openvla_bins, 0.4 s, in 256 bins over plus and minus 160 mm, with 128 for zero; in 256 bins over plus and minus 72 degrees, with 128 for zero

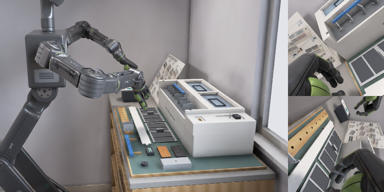R 2 51 1727, 38 84 39, -17 -35 92, 13, tips 15 32 125, 23 61 125, 6 61 125, -10 41 65, -21 39 59. L -75 -90 2083, 0 97 26, -99 4 -16, 11, tips 15 -34 124, 23 -60 125, 6 -60 125, -10 -40 66, -21 -40 59. Base. Camera 639, 1 -97 -26

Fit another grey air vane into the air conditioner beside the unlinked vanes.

73 157 145 127 130 128 36 128 128 128 128 128 128 128 128 128 128 128 128 128 128 128 128 128 128 128 128 128 31 128 128 128 128 128 128 128 128 128 128 128 128 128 128 128 128 128 128
